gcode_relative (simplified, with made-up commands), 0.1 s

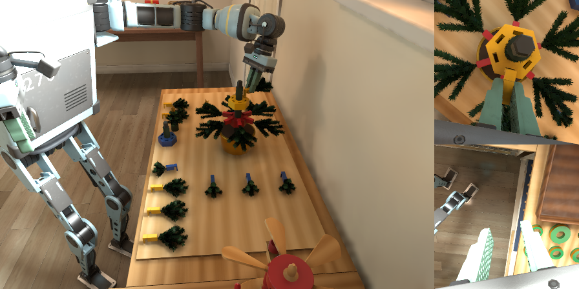R 383 -269 387, 0 1 -100, 79 -62 0, 34. L 562 386 247, -15 -28 -95, -88 47 0, 11. Base. Camera 890 -481 700, -37 70 -61, 88 47 0

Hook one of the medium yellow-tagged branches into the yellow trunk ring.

T2 G91 G1 X0.1 Y-0.3 Z-2.7 A0.0 B0.0 C0.0 S0.0
